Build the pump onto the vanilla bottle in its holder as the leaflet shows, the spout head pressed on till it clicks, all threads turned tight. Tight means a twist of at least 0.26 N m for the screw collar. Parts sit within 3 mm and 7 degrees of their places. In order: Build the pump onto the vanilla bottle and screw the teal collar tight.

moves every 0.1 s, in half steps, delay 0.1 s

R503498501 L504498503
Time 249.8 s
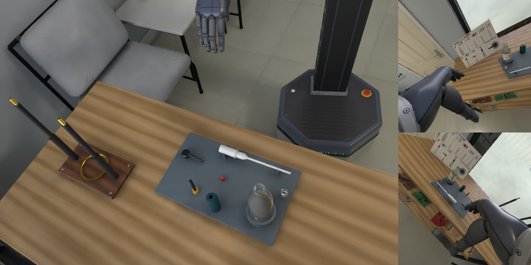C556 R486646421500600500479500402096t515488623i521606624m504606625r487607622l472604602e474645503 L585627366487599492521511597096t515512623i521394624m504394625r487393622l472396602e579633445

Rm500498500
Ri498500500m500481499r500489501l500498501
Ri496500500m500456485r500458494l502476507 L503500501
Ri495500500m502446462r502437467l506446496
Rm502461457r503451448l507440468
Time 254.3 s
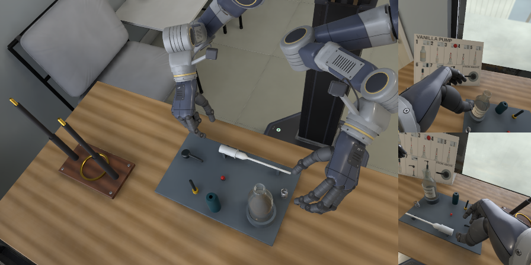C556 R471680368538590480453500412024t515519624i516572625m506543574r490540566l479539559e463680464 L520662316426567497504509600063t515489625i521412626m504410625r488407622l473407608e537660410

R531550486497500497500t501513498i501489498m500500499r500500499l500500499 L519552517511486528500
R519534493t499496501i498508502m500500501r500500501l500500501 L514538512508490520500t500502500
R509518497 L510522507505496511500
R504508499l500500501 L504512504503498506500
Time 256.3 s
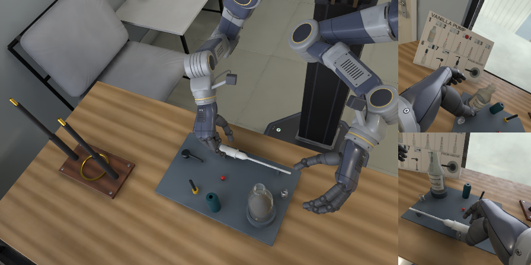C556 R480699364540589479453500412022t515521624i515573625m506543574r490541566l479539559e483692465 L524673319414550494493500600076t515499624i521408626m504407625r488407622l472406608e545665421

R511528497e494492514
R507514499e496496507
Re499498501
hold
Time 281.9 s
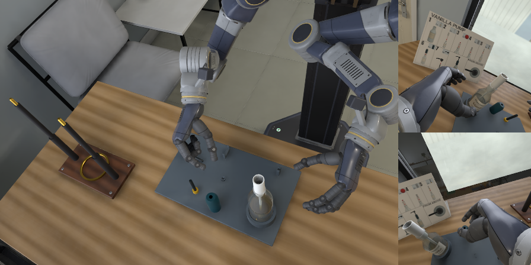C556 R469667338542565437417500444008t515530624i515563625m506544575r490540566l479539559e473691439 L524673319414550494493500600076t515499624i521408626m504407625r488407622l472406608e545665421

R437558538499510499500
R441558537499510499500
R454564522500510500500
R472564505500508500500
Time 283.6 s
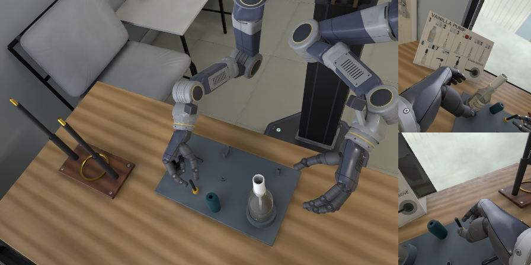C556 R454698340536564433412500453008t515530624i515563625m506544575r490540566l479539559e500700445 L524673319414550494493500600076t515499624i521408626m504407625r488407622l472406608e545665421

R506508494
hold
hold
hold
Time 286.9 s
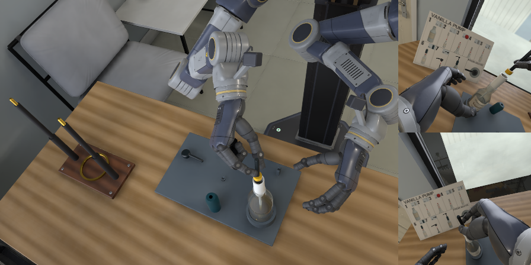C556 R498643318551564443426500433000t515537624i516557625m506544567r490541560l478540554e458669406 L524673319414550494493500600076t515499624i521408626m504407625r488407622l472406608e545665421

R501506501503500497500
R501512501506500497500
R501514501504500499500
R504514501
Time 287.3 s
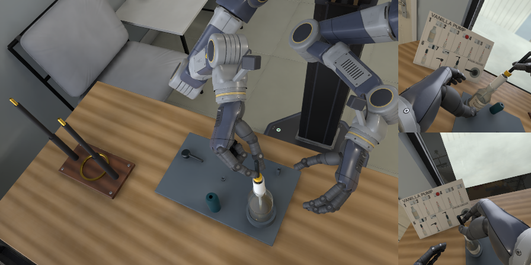C556 R498645318552565444426502433000t515537624i516557625m506544567r490541560l478540554e459669406 L524673319414550494493500600076t515499624i521408626m504407625r488407622l472406608e545665421

R504516501
R501516501
R501514501
R503512500
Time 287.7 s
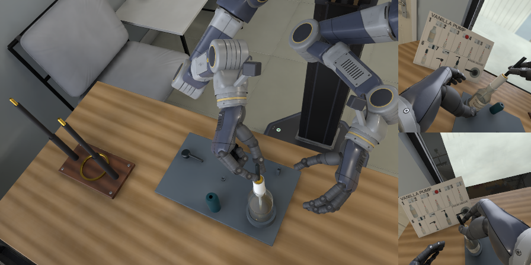C556 R498648318552565445426503433000t515537624i516557625m506544567r490541560l478540554e460672408 L524673319414550494493500600076t515499624i521408626m504407625r488407622l472406608e545665421

R503506500
hold
hold
Rt501504499i500499500r499501499l500500499
Rt500493502i499512503m500496509r499501500
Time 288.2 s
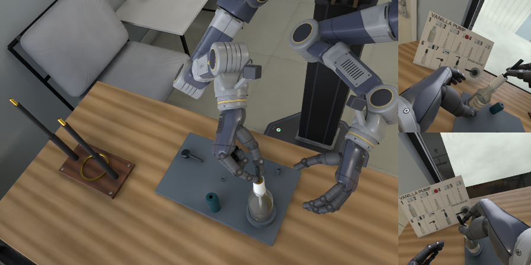C556 R498650318552565445426503433000t515537624i516557625m506544567r490541560l478540554e460673409 L524673319414550494493500600076t515499624i521408626m504407625r488407622l472406608e545665421

Rt500476503i502529503m499508537r500500502l500500501
Rt500458500i506539500m498537553r500500503l501499502
Rt500463498i507532497m499562543r500499506l501498503
Rt500477497i505518497m501552519l501498503
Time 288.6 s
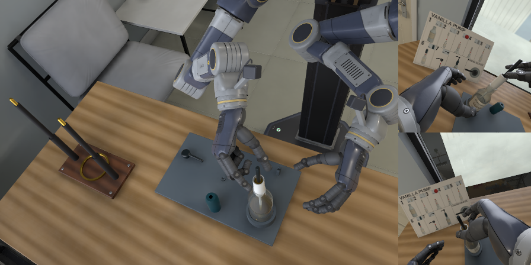C556 R498650318552565445426503433040t515514627i518586628m505552606r490542561l478540555e460673409 L524673319414550494493500600076t515499624i521408626m504407625r488407622l472406608e545665421

Rt500488497i503509497m501525503r500499503l500500502
Rm501510499l500500502
hold
Ri500500501l500500501
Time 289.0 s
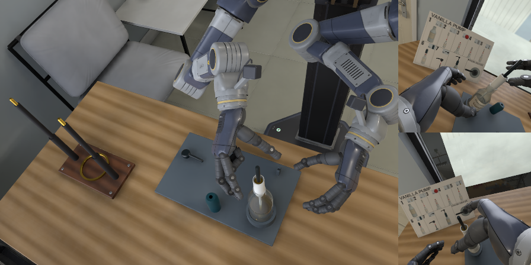C556 R498649318552565445426503433096t515489623i524605624m506604626r490540566l479539558e460673409 L524673319414550494493500600076t515499624i521408626m504407625r488407622l472406608e545665421

Ri500498501l500501501
Ri500499500
Ri500501500
hold
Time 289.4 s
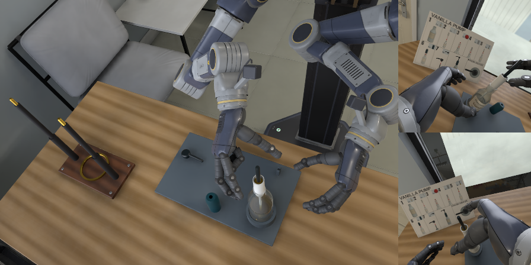C556 R498649318552565445426503433096t515488623i524604624m506607625r490540566l478539559e460673409 L524673319414550494493500600076t515499624i521408626m504407625r488407622l472406608e545665421

hold
R494488511t500513501i500488501m500492500
R483476522t500517501m500487500
R470468532500496506500t500515501i500488500m500487500e473482515
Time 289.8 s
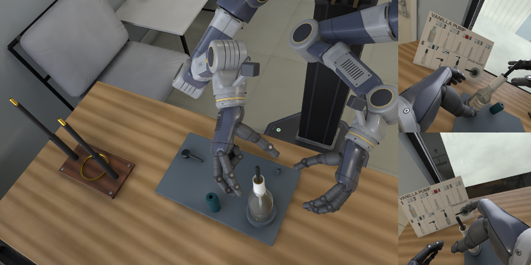C556 R497648320552565445426503433089t515496624i524597626m506602625r490540566l478539559e460673409 L524673319414550494493500600076t515499624i521408626m504407625r488407622l472406608e545665421

R460468536501488513500t500513500i500489500m500487500
R456494526504476527500t500514500i500488500m500488500
R459524512504462541500i500488500m500488500
R466542502503456547500t500504500i500495500m500490500
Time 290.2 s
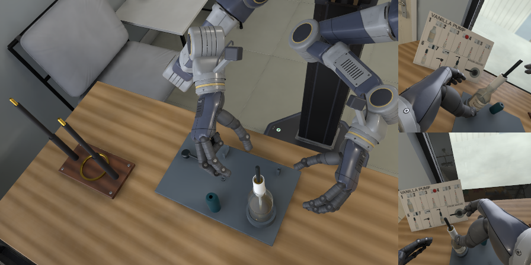C556 R488645326549573453436493424055t515514624i524583625m506584625r490540566l478539559e454669414 L524673320414550494493500600076t515499624i521408626m504407625r488407622l472406608e545665421

R472548497505456548500t500502500i500495500m501495500
R473550495506454547500i500498500m500499500e481486524
R473550495508450545500t501513498i499492499m500495499r500500498l501500498
R470550495509448541500t500503500i500498500m500498500r500500501l501500500
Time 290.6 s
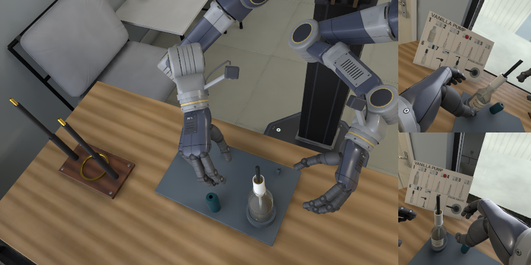C556 R480657326533590471471480406045t515518624i524577625m506578625r490540566l478539559e450668421 L524673319414550494493500600076t515499624i521408626m504407625r488407622l472406608e545665421

R472552494512448538500t500497500i500501500r500500501l500500501
R473552495516448537500m500502501l500500501
R476554495518448536500
R479562495515454530500
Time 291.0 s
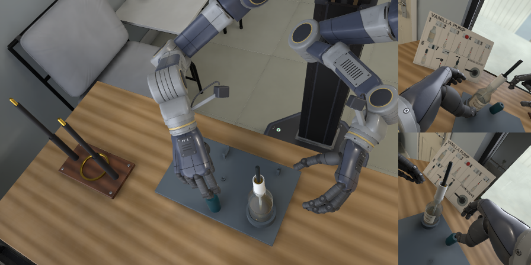C556 R472669325513599491515489402043t515518624i523576625m506576625r490540566l479539560e447663420 L524673319414550494493500600076t515499624i521408626m504407625r488407622l472406608e545665421

R484568498511464523500
R492556500507480513500e503504500
R499538501
R501520501
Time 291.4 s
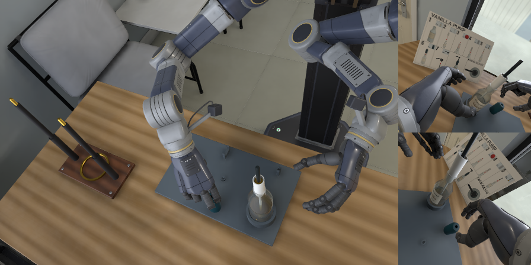C556 R469682325500600500537500407044t515517624i523576625m506577625r490540566l479539560e447661418 L524673319414550494493500600076t515499624i521408626m504407625r488407622l472406608e545665421

R504510501
hold
hold
hold
R501514501
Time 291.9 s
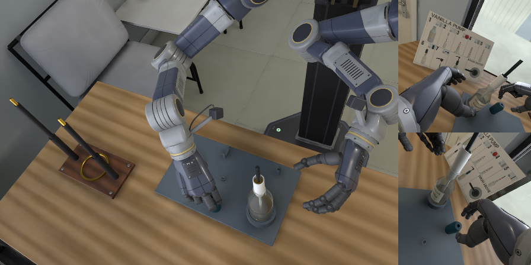C556 R469685325500600500537500407044t515517624i523576625m506577625r490540566l479539560e447663419 L524673319414550494493500600076t515499624i521408626m504407625r488407622l472406608e545665421

R501532501
R503540500
R503538500
R504530501
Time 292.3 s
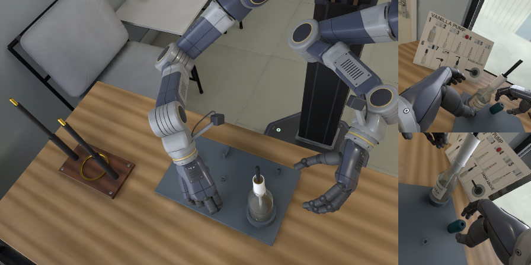C556 R469692325501600500537500407044t515517624i523576625m506577625r490540566l479539560e449666420 L524673319414550494493500600076t515499624i521408626m504407625r488407622l472406608e545665421

R503522503
R503512500
hold
hold
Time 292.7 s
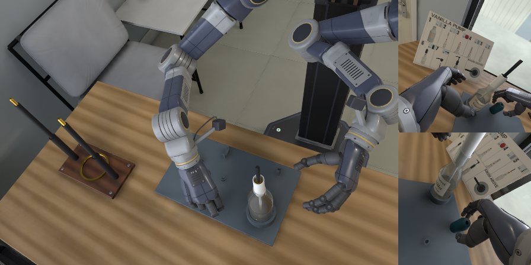C556 R469696325500600500537500407044t515517624i523576625m506577625r490540566l479539560e450669421 L524673319414550494493500600076t515499624i521408626m504407625r488407622l472406608e545665421

hold
Rt500505500i500495500m500495500
hold
Ri500495500m500495500
Rt500504500i500495500m500495500
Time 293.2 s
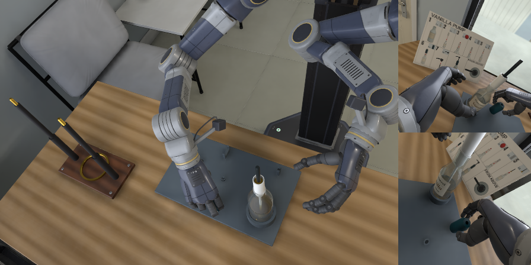C556 R469696325500600500537500407036t515521624i523572625m506572625r490540566l479539560e450669421 L524673319414550494493500600076t515499624i521408626m504407625r488407622l472406608e545665421

Rm500496500
Rt500503500
Rt500502500m500498499
Rt500507498i500497499m500496498r500500498l500500498
Rt501513497i499494498m500494497r500500497
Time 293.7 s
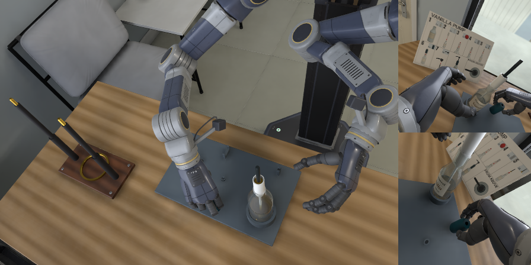C556 R469696325500600500537500407031t515523624i523568625m506569626r490540566l479539560e450669421 L524673319414550494493500600076t515499624i521408626m504407625r488407622l472406608e545665421

Rt501513497m500494498r500500497l501500497
R501490501t501513497i499494498m500493498r500500497 L497504500
R501476501i500494499r500500497l501501498 L486510500
R504460501499498501500r500500497l500500498e486476491 L476514498
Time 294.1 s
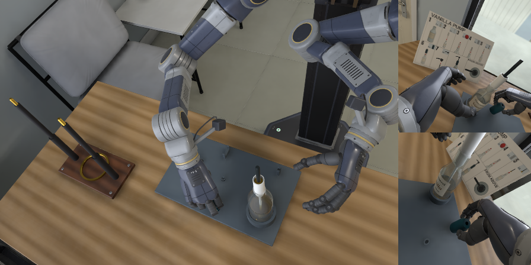C556 R469695325500600500537500407028t515524624i523567625m506568625r490540563l479539556e450668421 L523673319414550494493500600076t515499624i521408626m504407625r488407622l472406608e545665421

R506448500r500500497l500500498 L473516498
R507438499500494500500 L475516500
R513428499500486500500r500501497l500501498 L475514500
R518420499500478500500 L476514498
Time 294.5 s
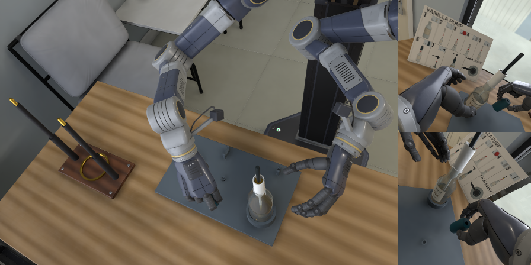C556 R469685325500600499539499408028t515525624i524567625m506568625r490540559l479540554e447663419 L517677319414550494493500600076t515499624i521408626m504407625r488407622l472406608e546664423

R526416495500470500500 L476514498
R530416493500464500500r500501499l500501498e494442453 L476516498500500500500
R533418494500462500500e498440452 L473516498
R533420494500462500500e505442451 L473514498
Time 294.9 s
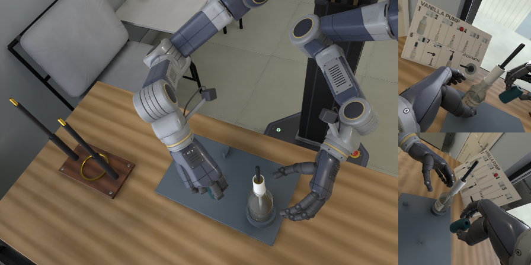C556 R474667324500600499558499419028t515525624i524567625m506568625r490541557l478541552e445652410 L511680318414550494493500600076t515499624i521408626m504407625r488407622l472406608e546663424

R533422494501462499500r499501499l500501500e511440448 L476514498
R533422494500464500500 L476516498
R534422495500464500500 L475516500
R535422494500462500500 L476514498
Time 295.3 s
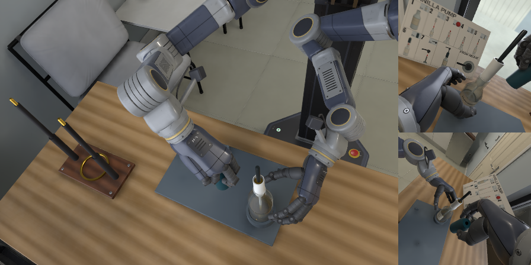C556 R481650322500600500579500439028t515525624i524567625m506568625r490542556l478542551e447639400 L505684318414550494493500600076t515499624i521408626m504407625r488407622l472406608e546663425

R537424492500462500500 L479512498
R540426492501462501500 L487508498
R540426492501462501500 L494504500
R543432492500462500500
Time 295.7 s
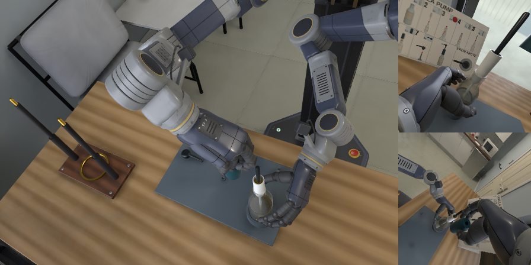C556 R488633320500600500594500465028t515525624i524567625m506568625r490542556l478542551e455625388 L500687317414550494493500600076t515499624i521408626m504407625r488407622l472406608e546663424

R543442492500462500500
R538474494500466500500
R531518495499474501500e526494483
R520550498499484501500
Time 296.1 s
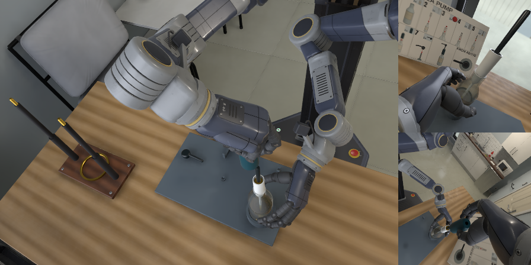C556 R497622318501600500600499492028t515525624i524567625m506568625r490542556l478542551e467613379 L500687317414550494493500600076t515499624i521408626m504407625r488407622l472406608e546663424

R508562500
R501558501500498500500
R501542501
R504526501
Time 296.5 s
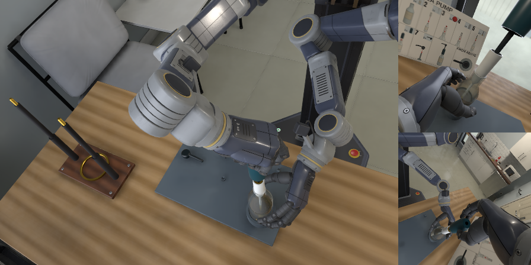C556 R499634318500600500600500500028t515525624i524567625m506568625r490542556l478542551e466621379 L499687317414550494493500600076t515499624i521408626m504407625r488407622l472406608e546663424

R504514501
R503504503
hold
hold
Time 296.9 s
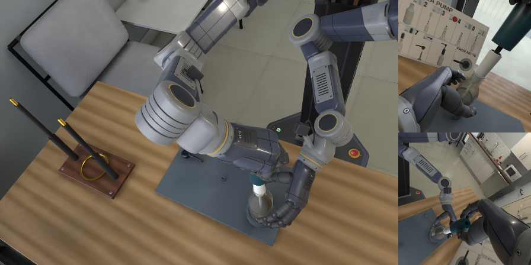C556 R499638318500600500600500500028t515525624i524567625m506568625r490542556l478542551e465624379 L500687317414550494493500600076t515499624i521408626m504407625r488407622l472406608e546663424

hold
R504508501503500503500 Lt500495500i500504500m500505500r500505500l500504501
R504516501506500503500
R504520501 Li500504500r500504500
R503522500 Lt500495500m500501500
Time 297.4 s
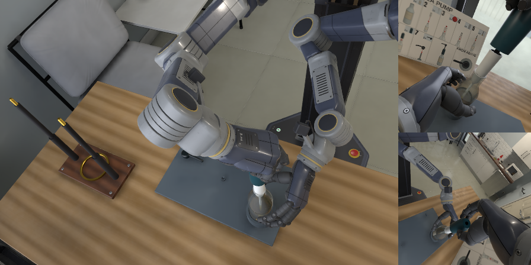C556 R499640318499600502600501500028t515525624i524567625m506568625r490542556l478542551e465624379 L499687317414550494493500600069t515495624i521411626m504411625r488411622l473412610e546663424

R501522501 Lt500499500l499496499
R501524504 Ll499496499
R503530503t502513497i498493498m500494498r500501500
R503536503e491520508
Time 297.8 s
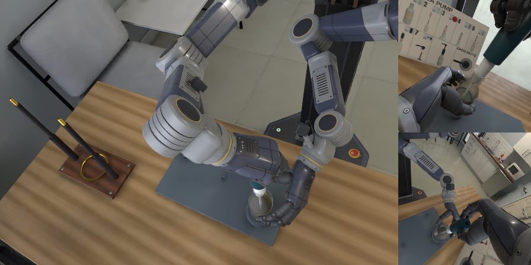C556 R499645318499600502600501500028t515525624i524567625m506568625r490542556l478542551e465628379 L499687317414550494493500600065t515493624i521413626m504412625r488412622l473411609e546663424

R503534503
R501526501
R501520501
R503516503
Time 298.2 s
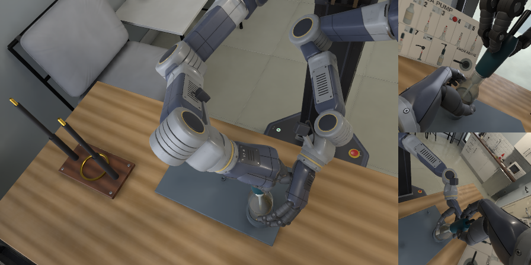C556 R499652318499600502600501500028t516524624i523567625m506568625r490543556l478542551e463632381 L499687317414550494493500600066t515493624i521413626m504412625r488412622l472410609e546663424

R503514503
R503512500
R503506500
hold
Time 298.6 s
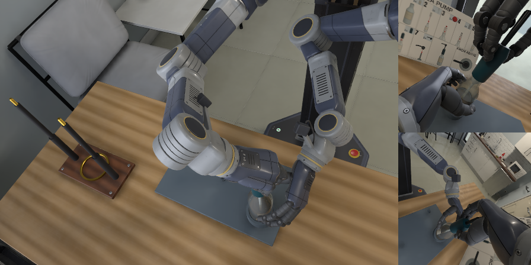C556 R499656318499600502600501500028t516525624i523567625m506568625r490543556l478542551e463635381 L499687317414550494493500600066t515493624i521413626m504412625r488412622l472410609e546663424

R501502501
hold
Lt500495500i500503500m500504500r500504500l500503500
R501502501500502500500t501514497m500494499 Li500510500m500510500r500510500l500510500
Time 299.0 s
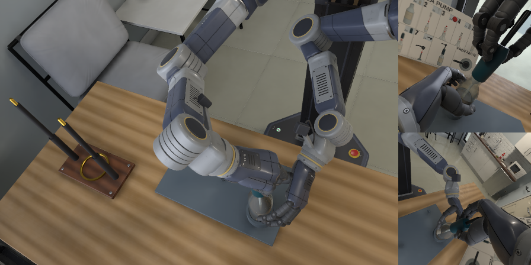C556 R499656318499600502600501500028t516525624i523567625m506568625r490543556l478542551e463635381 L500687317414550494493500600066t515493624i521413626m504412625r488412622l472410609e546663424

R501502501500504500500 Lt500495500m500505500r500505500l500504500
R501502501500506500500 Lt499500500i500505500m500505500r500505500l500504500
R501502501500510500500 Lt500497500i500500499m500501500r500505500l500505500
R501502501501530501500 Lt500490499i500503499m500502499
